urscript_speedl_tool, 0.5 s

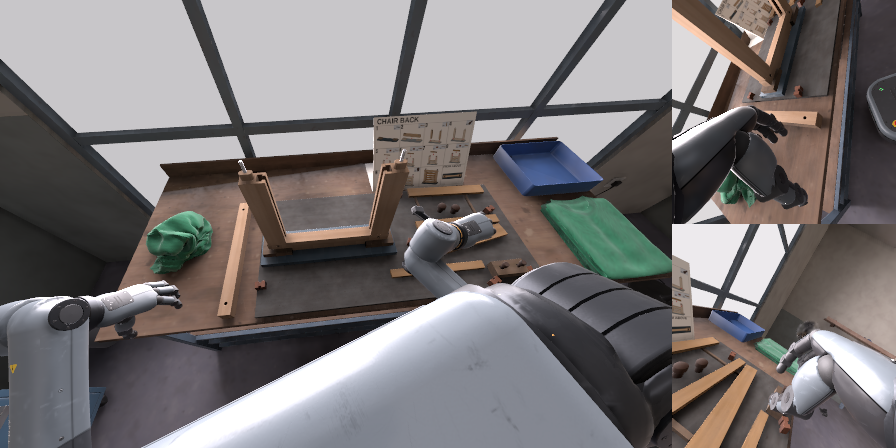R 372 525 341, 42 86 28, 85 -48 22, 17, tips 17 22 123, 25 68 124, 6 44 74, -13 40 66. L -434 567 125, -22 97 -6, -59 -18 -78, 80, tips 17 1 123, 28 -94 125, 6 -95 125, -17 -95 121. Base. Head -24 55. Camera 743, 0 82 57, 100 0 0

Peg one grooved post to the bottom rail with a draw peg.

speedl(in_tool([-0.102, 0.116, 0.169, 0.24, -0.83, -0.24]), a=5) # right
rq_move(207) # right
set_thumb([0.000, 0.001, -0.001]) # right
set_index([0.000, 0.006, 0.002]) # right
set_middle([0.000, 0.000, 0.002]) # right
set_ring([0.000, 0.000, 0.000]) # right
speedl(in_tool([0.000, 0.000, 0.000, 0.00, 0.00, 0.00]), a=5) # left
rq_move(42) # left
set_thumb([0.000, 0.000, 0.000]) # left
set_index([0.000, 0.000, 0.000]) # left
set_middle([0.000, 0.000, 0.000]) # left
set_ring([0.000, 0.000, 0.000]) # left
set_base([0.000, 0.000, 0.000])
set_head([0.00, 0.00])
